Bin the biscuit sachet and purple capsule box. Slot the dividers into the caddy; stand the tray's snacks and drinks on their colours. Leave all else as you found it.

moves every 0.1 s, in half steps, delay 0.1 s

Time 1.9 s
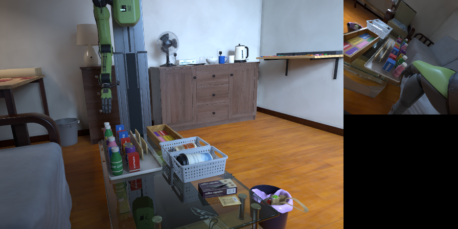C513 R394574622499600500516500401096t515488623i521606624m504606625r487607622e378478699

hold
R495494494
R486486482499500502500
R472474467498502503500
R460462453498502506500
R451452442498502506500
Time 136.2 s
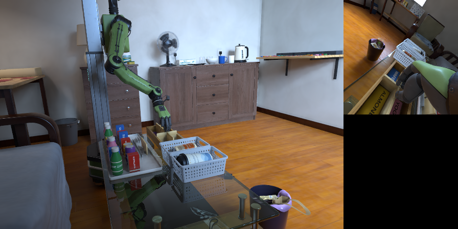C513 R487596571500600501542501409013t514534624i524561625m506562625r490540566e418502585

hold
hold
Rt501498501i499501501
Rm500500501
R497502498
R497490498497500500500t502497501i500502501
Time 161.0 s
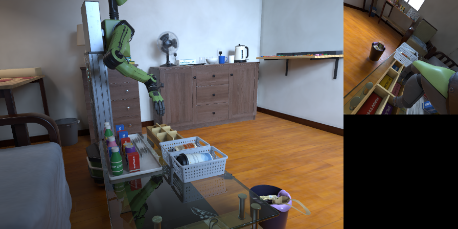C513 R477575597501600497539497408042t515519624i524575625m506575626r490540566e420490576

R500454500e501454498
R500456500e500456500
R501454498e501456498
R501456498e500456500
R500456500e500458500
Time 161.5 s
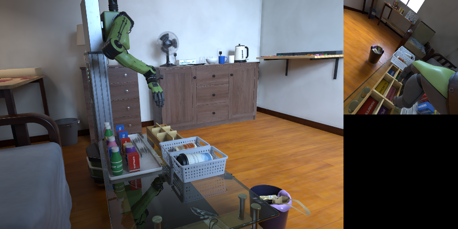C513 R477563596501600497539497408042t515519624i524575625m506575626r490540566e420480576

R500462500e498462503
R500476500e496474505
hold
hold
hold
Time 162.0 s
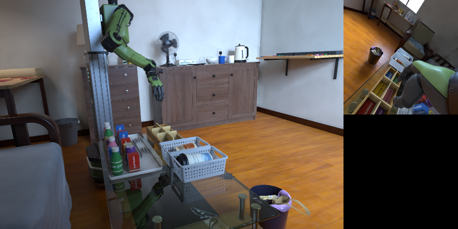C513 R477555596500600498539498408042t515519624i524575625m506575626r490540566e420472577

R500498500
hold
R499500502500502500500
R494504501500506500500
R487508498500510500500
R478516499502516501500
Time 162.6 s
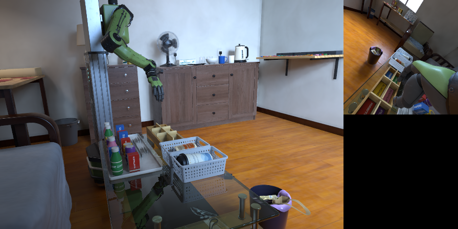C513 R477556596500600498536498407042t515519624i524575625m506575626r490540566e418473578

R471522499502522501500
R463528500502528501500
R457532501502534501500
R456534503502534501500
R455536504499534502500
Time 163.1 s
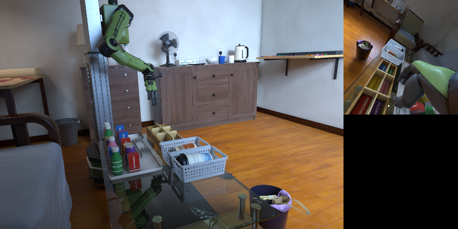C513 R467563596499600499512499401042t515519624i524575625m506575626r490540566e411481584

R454536506499534502500
R454534509499534502500
R456532510499532502500
R460530511498528503500
R471522509498520503500
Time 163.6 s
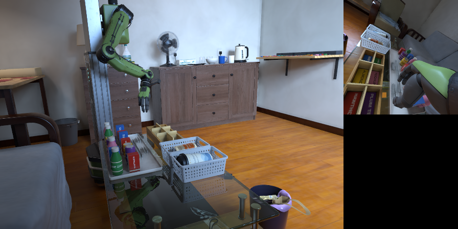C513 R455573598497600498481498402042t515519624i524575625m506575626r490540566e405489594

R481514506499512502500
R490506503500506500500
hold
R500500500
hold
B500500499
B500500492
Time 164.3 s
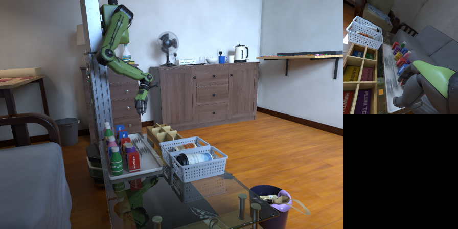C513 R451576599497600498473497404042t515519624i524575625m506575626r490540566e404490596

B500500479
B500500464
R498500499 B500500451
B500500441
B500500433
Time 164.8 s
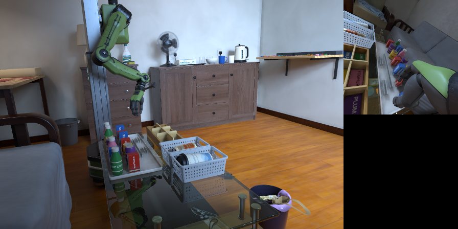C513 R441576592496600498461497408042t515519624i524575625m506575626r490540566e392490595

R497500500500502500500 B500500428
B500500427
B500500428
R500498500500500500500 B500500432
B500500439
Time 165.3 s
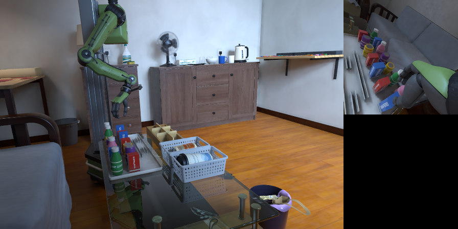C513 R416576582496600499437497422042t515519624i524575625m506575626r490540566e369490597

B500500449
R503500500 B500500461
B500500474
B500500488
R503500500
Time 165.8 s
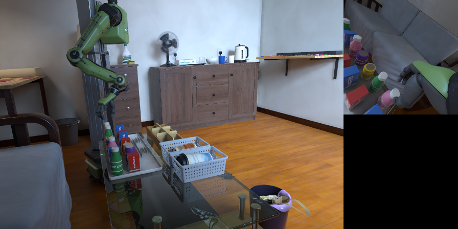C513 R400576579496600500426497433042t515519624i524575625m506575626r490540566e359490601

hold
hold
hold
R496512502
R492526501503502500500
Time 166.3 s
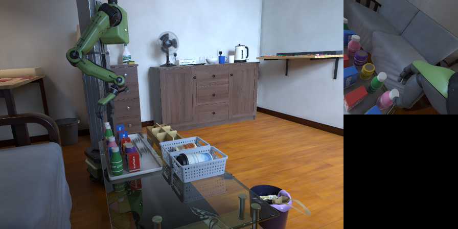C513 R401576579496600500426497433042t515519624i524575625m506575626r490540566e359490601

R493536502503504500500
R497536500504504501500
R498532499
R500524500
R500514500
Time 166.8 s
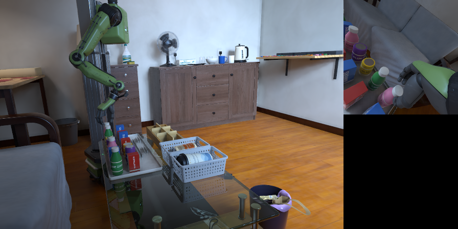C513 R399585580496600503425499434042t515519624i524575625m506575626r490540566e362494604

R499504502500500500500
hold
hold
Rt500503500i500496500m500495500
Rt500504500i500495500
Rt500504500i500495500m500494500
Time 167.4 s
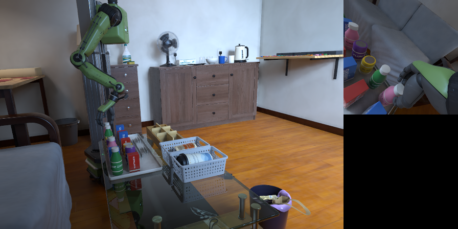C513 R399586580496600504424499435038t515520624i524573625m506573626r490540566e362494604

Rt500504500i500495500m500494500
Rt500504500i500495500m500494500
Rt500504500i500495500m500494500
Rt500504500i500495500m500494500
Rt500499500i500495500m500500499
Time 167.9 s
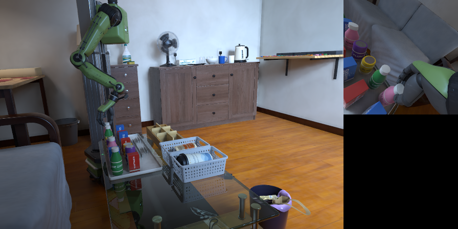C513 R399586580496600504424499435026t515525624i524566625m506566626r490540566e362494604

Rt500501500i500499500m500498499
Rt500507498i499499499m500496498r500500499
Rt501511498i499498499m500494499r500500497
Ri499497499
R500498500m500495498r500500497
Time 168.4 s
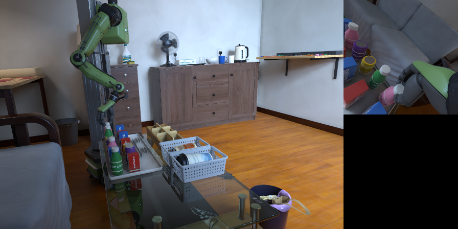C513 R399586580496600504424499435024t515525624i524564625m506564626r490540564e362494604

R500486500i499496499r500500497
R500470503497498500500t500509498m500494498r500500497
R501446506496496499500
R504426505494494498500t500510498r500501497
R512410501494486498500t500511498i500495499
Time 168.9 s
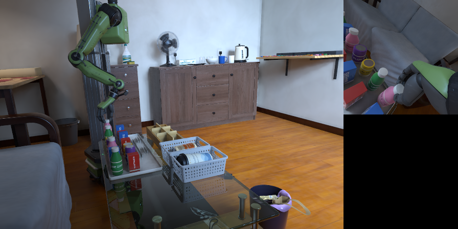C513 R400579580496600502425498433024t516525624i523564625m507564626r490540560e359491603

R524406498495480496500t500512497m499493497r500501497
R538420493500472497500r500501498
R548440488501466498500
R553460484503464500500r500501499
R556476484504464501500
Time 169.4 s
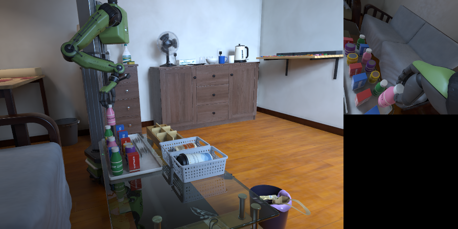C513 R409556578499600499444498417023t515526624i524563626m506564626r490542557e357481590

R559488484506464502500
R561496485506464499500
R559502484506464499500
R561506485504464501500
R561506485504464501500
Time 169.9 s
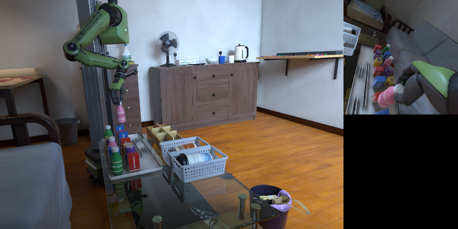C513 R425555574498600503476503403023t515526624i524563626m506564626r490542556e364482585

R561506488504464501500
R560506489504464501500
R560506492503464500500
R560504492503464500500
R559504494501464498500
